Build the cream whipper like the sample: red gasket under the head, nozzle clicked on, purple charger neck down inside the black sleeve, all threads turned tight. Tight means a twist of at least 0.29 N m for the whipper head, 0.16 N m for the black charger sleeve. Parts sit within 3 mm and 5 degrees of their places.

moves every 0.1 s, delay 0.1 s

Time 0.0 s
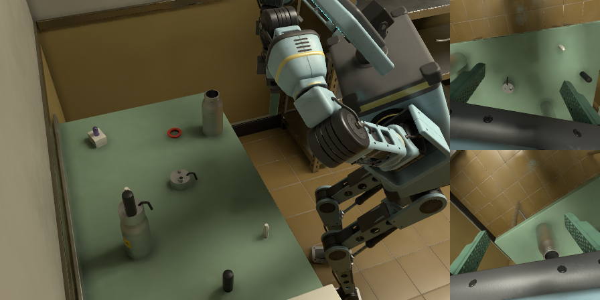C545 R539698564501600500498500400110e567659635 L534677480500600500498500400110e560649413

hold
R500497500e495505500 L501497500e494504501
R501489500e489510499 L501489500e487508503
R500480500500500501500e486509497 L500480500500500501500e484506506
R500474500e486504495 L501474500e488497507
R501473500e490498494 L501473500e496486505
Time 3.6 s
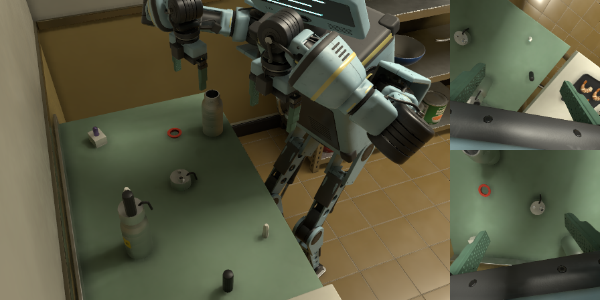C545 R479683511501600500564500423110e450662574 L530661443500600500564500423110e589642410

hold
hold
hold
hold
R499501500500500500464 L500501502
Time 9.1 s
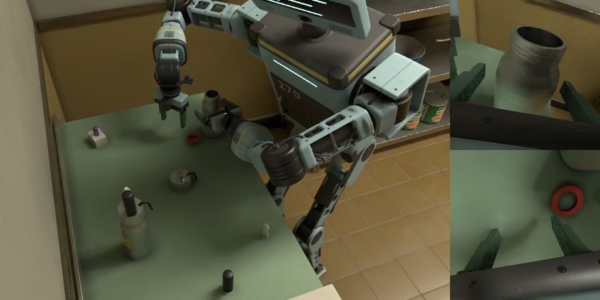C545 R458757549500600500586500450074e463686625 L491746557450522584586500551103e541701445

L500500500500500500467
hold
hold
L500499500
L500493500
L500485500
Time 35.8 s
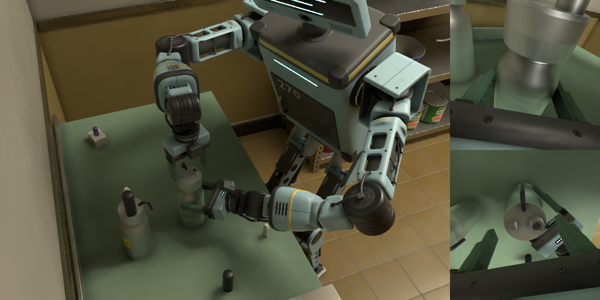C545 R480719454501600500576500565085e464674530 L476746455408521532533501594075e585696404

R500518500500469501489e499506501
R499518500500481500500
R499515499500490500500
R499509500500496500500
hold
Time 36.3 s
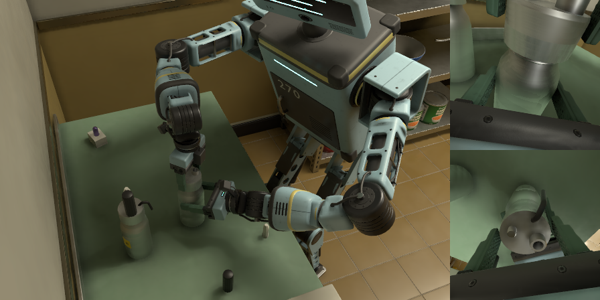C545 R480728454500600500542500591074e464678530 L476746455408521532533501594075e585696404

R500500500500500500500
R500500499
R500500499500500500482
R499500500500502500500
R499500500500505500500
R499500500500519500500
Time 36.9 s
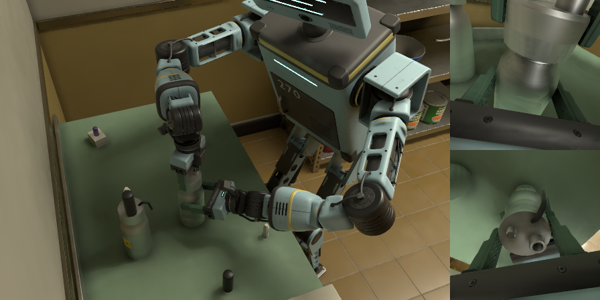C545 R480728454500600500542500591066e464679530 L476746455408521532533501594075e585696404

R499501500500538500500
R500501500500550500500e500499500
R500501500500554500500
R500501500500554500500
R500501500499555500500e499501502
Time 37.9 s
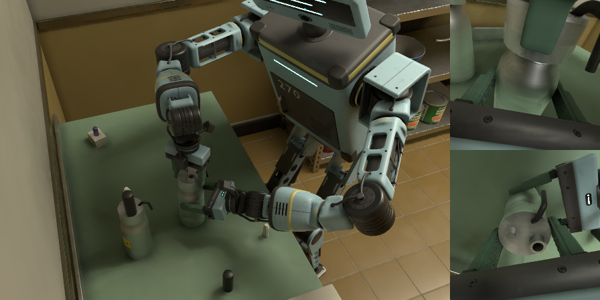C545 R479728454500600500584500446066e464680530 L476746455408521532533501594075e585696404

R501501500499555499500e500501500
R501501500499554500500
R501501499499554500500
R502501499499555499500
R502501499499555499500e499501501
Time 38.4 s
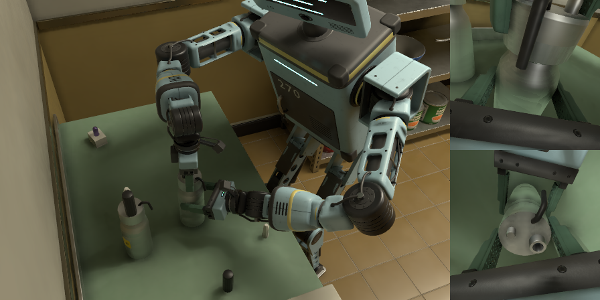C545 R479728454499600501499501400066e465680530 L476746455408521532533501594075e585696405

R501501499498554500500
R501501499498553500500
R501501498498540500500
R501501498499519500500
hold
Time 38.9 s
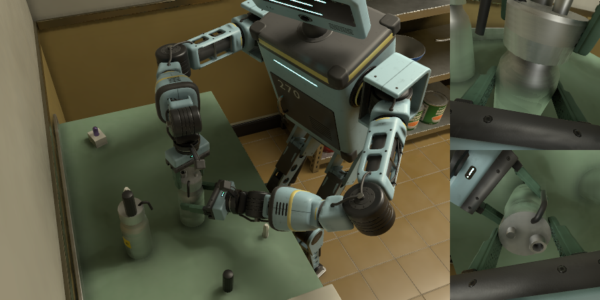C545 R480728454500600501419501441066e465682529 L476746455408521532533501594075e585696404

hold
R501501498499499501510
R501501498499499501507
hold
R500500500499500500500
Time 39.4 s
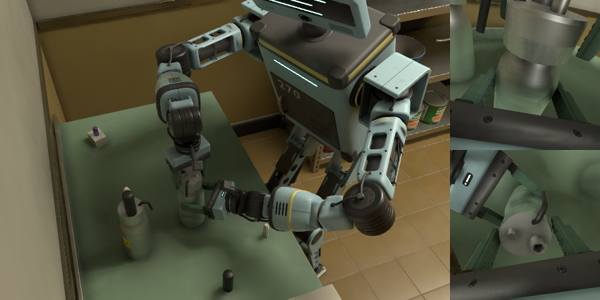C545 R480729454500600501417500445073e465682529 L476746455408521532533501594075e585696404

R499497500499498500511
R499486500500491500500e500489500
R499476499500482500500e501483499
R500478499500468500500e501486499
R500487500501456500500e501492498
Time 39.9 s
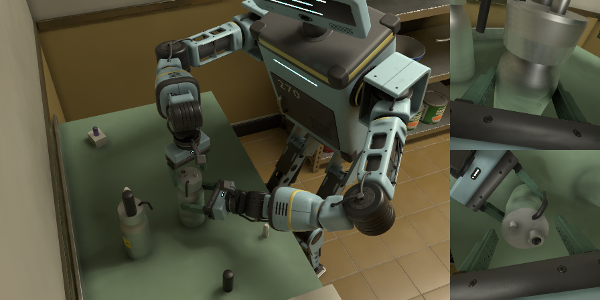C545 R480722454500600500429500429084e465677529 L476746455408521532533501594075e585696405

R500494500501447500500e500497500
R500498500500442500500e500499499
R499500500500441500500
R499501500500440500500
R500501500501441500500e500499500
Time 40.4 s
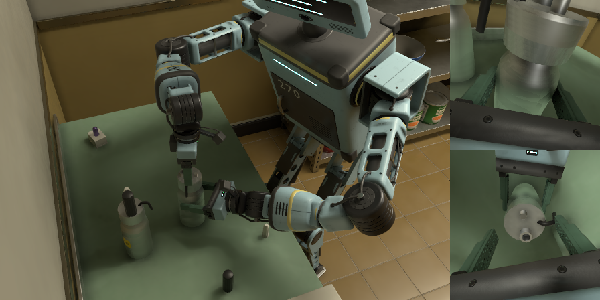C545 R480719454500600499512500401084e465676529 L476746455408521532533501594075e585696405

R500500499501441500500
R500500499500440500500
R500501500500439500500e499499502
R499501500500440500500
R499500500501441501500
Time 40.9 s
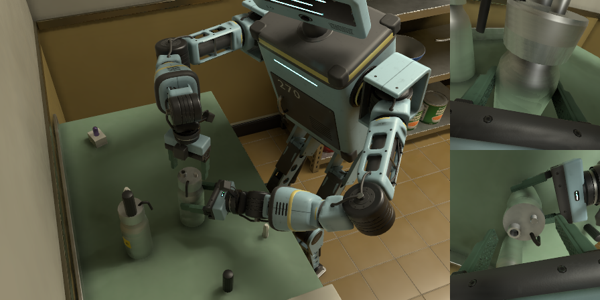C545 R480719454500600499595499467084e464676530 L476746455408521532533501594075e585696405

R500500500501441501500
R500500500500441500500e500498499
R500501499500440500500
R499500500500440500500
R500500500501441500500
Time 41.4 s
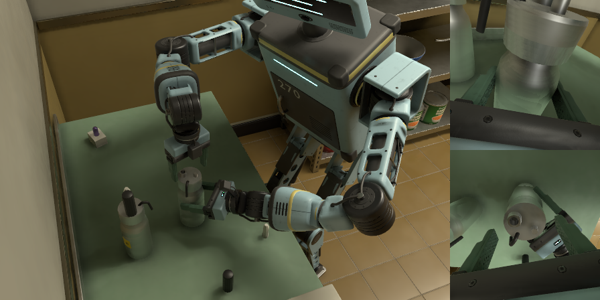C545 R480719454500600500572500570084e465676530 L476746455408521532533501594075e585696405

R499500500501440500500e501497498
R500501499500440500500
R500501500500441500500
R500505500500445500500
R499510500500451500500e499503501
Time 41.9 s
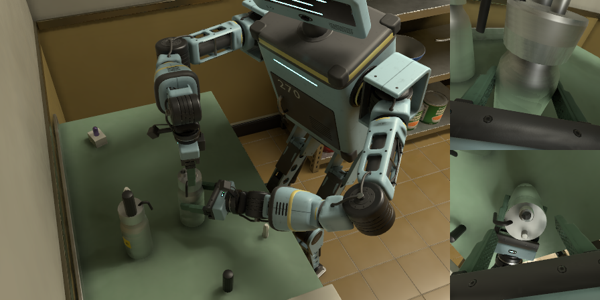C545 R480719454501600500470500595084e465676529 L476746455408521532533501594075e585696405

R499516500500463500500e499505501
R500519500500475500489
R500517499500486500500
R499512500500494500500
R500506500500498500500
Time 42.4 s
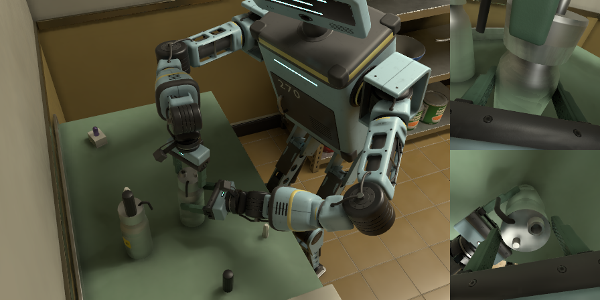C545 R480727454500600500421500561073e464679530 L476746455408521532533501594075e585696405

R500502500
hold
hold
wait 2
R499500499500503500479
R499500499500508500500
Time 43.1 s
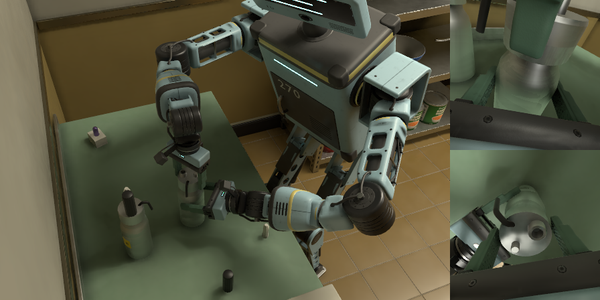C545 R480729454500600500420500560071e464680530 L476746455408521532533501594075e585696405

R500500499500524500500
R500500499499541500500
R500500499499548500500e499499501
R500500499499550500500
R500500499499550500500
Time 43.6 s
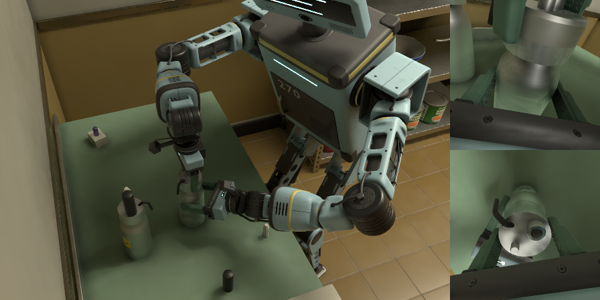C545 R480729454500600501469500595066e464681530 L476746455408521532533501594075e585696404

R500500499499550500500
R500500499499550500500e499500501
R500500499499550500500
R500500499499550500500
R500500499499550500500
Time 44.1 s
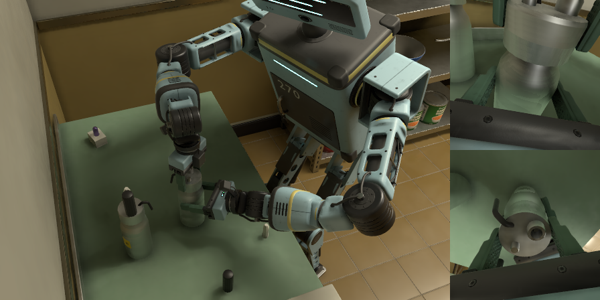C545 R480729454500600501558499581066e464681529 L476746455408521532533501594075e585696404

R500500499499550500500e499500502
R500500499499550501500
R500500499499550501500
R500500499499550501500
R500500500499550501500e499499502
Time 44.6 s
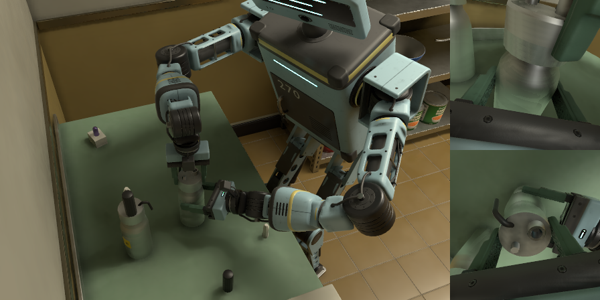C545 R480729454501600500600499502066e465683529 L476746455408521532533501594075e585696404

R500500500499547501500
R500500500500535501500
R500500500500521501500
R500500500500513500500
R500500500500512500500
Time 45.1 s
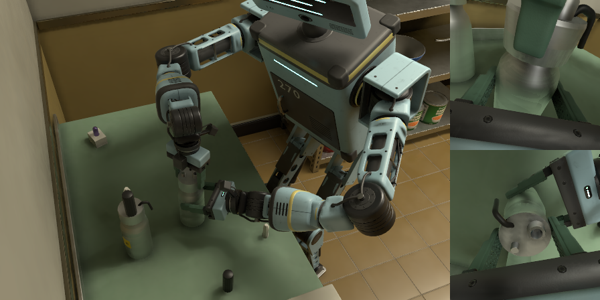C545 R480729454500600499581500442066e464683530 L476746455408521532533501594075e585696404

R500500500500512500500
R500500499500512500500
R500500499500509500500
hold
hold
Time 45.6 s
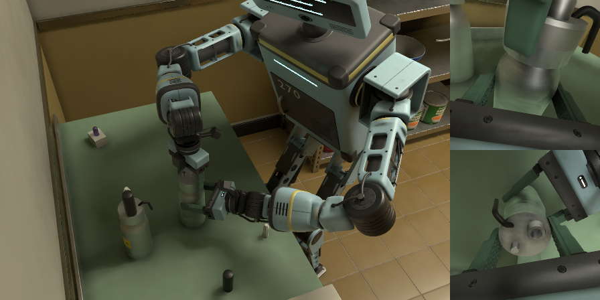C545 R480729454500600499571499429066e464684530 L476746455408522533534501594075e585696404

L500500500500500500500
hold
hold
R499500500500501501500
L500499500500500500500
hold
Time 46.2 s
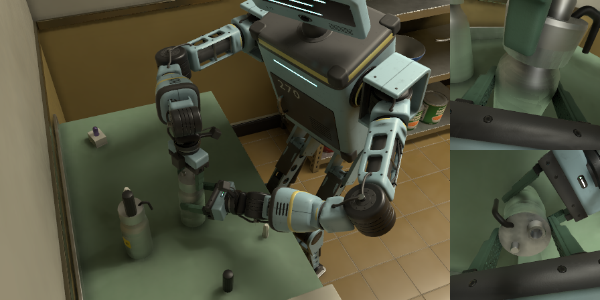C545 R480729454501600499570499429066e464684530 L476746455409522534535500594075e585697404

hold
hold
R500500500500500501510 L501499500500500500510
R500500500500500501508 L501500500500500500509
hold
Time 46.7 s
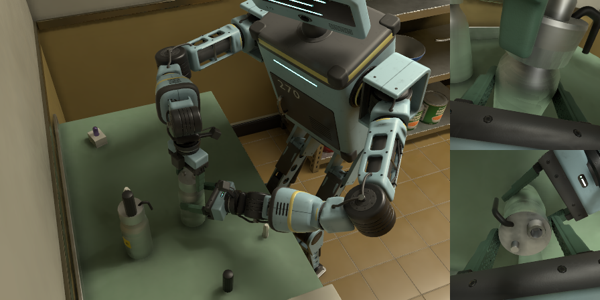C545 R480729454500600499570500429076e464684530 L476746455409522535536500593084e586697404

hold
R500501500500500500511 L500501499500499500515
R500493500 L506501497500498499500
R500480500500500500531 L516501495500498499500
R500471502498504499500 L528497491
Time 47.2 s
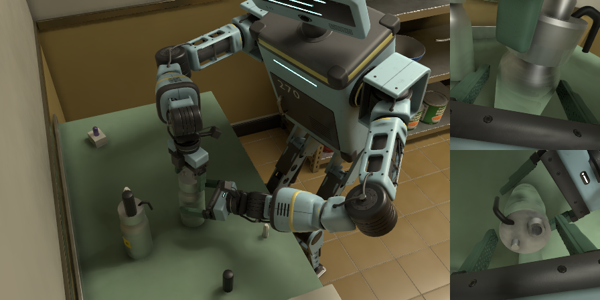C545 R480727454500600499570500429092e464683530 L478746454408522533534500594099e586696404

R499470506494510497500 L539493487500499500460
R497478509489518494500 L541493487496504497460e540484489
R496489510486524491500 L536496492489512492460
R495497511484528488500 L532499494484517488467
R495500512484528486500e482519543 L531501494482518486500
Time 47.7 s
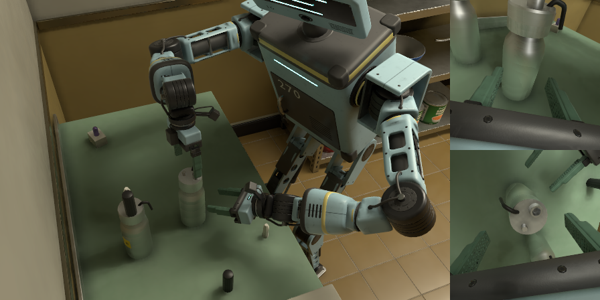C545 R479716458507598481545480413110e459682539 L497744449414533539543507590056e604689399

R495499512485528484500 L531501493480518485500
R496499512485527482500 L532502493479518484500e505464499
R496501512486526480500 L532503493478517482500e498464501
R495502511487525478500 L531504492477517481500e495466502
R496503510488523476500 L530506490476518480500e489474503
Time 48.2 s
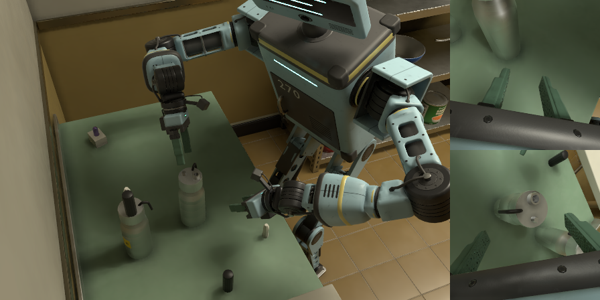C545 R476716464519584449486450414110e452694562 L514745445443570542572519566044e611674398

R497505509488522475500 L529507489474519479500e481478504
R497507508489521474500 L528510488472520477500e472482505
R497507507489519473500 L529515488472520476500e464486507
R498506506489517472500 L523514489475517479500e462486509
R499510506490515470500 L517513491481513484500e469497507
